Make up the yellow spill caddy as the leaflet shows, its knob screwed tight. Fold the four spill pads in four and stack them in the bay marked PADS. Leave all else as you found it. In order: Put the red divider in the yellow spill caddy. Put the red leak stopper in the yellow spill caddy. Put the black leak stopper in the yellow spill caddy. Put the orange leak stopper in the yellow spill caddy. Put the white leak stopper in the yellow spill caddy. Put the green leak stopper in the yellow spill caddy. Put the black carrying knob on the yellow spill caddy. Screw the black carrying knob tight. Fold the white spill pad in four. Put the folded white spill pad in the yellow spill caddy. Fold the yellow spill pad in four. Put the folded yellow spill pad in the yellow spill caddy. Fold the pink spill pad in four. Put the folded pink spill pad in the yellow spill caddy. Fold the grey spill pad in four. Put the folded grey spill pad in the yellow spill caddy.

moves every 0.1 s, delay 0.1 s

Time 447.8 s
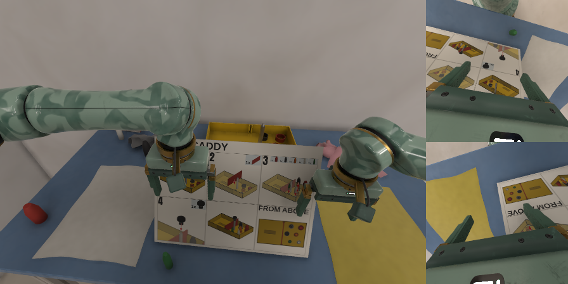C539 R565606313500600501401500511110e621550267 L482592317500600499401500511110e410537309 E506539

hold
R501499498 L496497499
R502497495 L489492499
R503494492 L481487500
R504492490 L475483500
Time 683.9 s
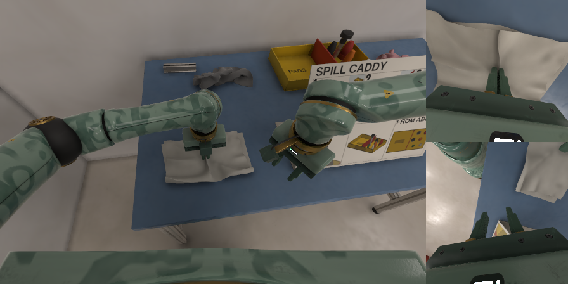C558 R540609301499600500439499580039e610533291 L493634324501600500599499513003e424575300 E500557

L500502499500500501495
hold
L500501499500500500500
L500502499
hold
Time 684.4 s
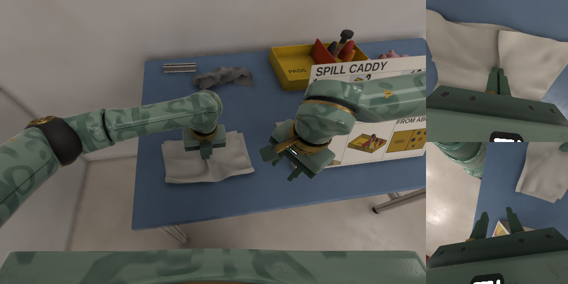C558 R540609301499600500439499579039e609533291 L493634323500600500599500513002e424575300 E500557

hold
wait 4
L500495500
L500489500
L500483500
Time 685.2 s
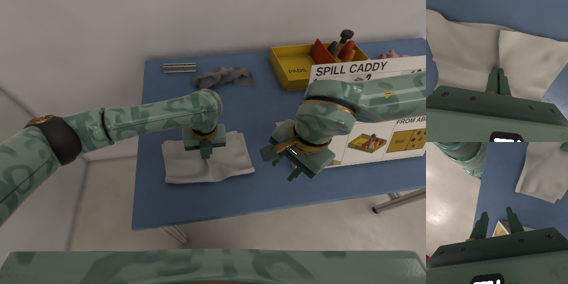C558 R540609301499600500439499580039e610533291 L493632323500600500599500513002e424575300 E500557

L500479499
L500477500500500500500
L500478500
L500486500
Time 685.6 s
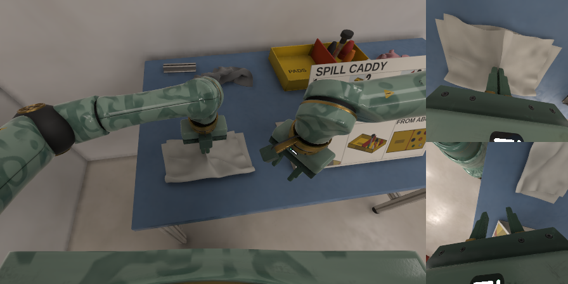C558 R540609301499600500439499580039e610533291 L493624324500600500599500513002e423570303 E500557

hold
hold
hold
hold
L500504498
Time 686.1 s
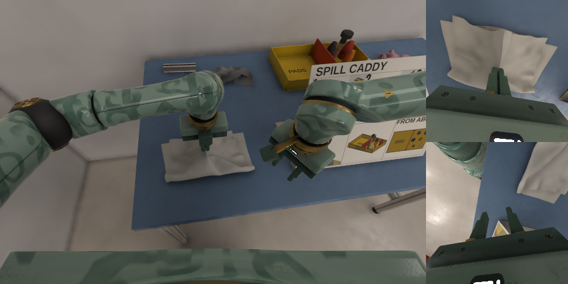C558 R540609301499600500439499580039e610533291 L493621323500600500599500513002e423568304 E500557

L500508497
L501512497
L501516497
L500518496
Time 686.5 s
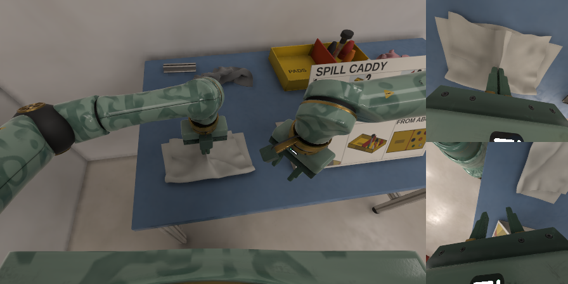C558 R540609301499600500439499580039e610533291 L493626323500600500599500513002e423570303 E500557

L500516496
L500513496
L500510497
hold
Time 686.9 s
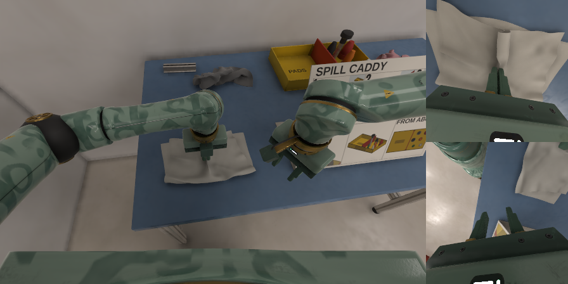C558 R540609301499600500439499579039e610533291 L494632321500600500599500513002e423574301 E500557

L500501500
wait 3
L500500499
hold
L500501500
L500501500
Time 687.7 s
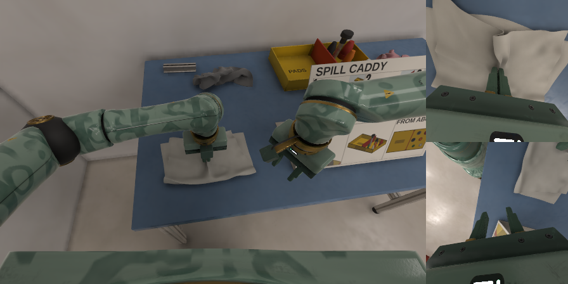C558 R540609301499600500439499580039e610533291 L494633321500600500599500513002e423575300 E500557

hold
L500501499
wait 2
L500500500500500500540
L500500500500500500540
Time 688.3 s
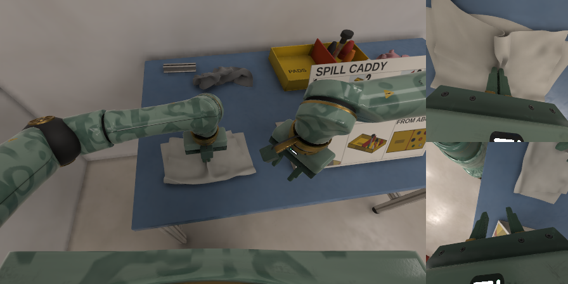C558 R540609301499600500439499580039e610533291 L494634321500600500599500513002e424575300 E500557

L500500499500500500539
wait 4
L499501500
hold
hold
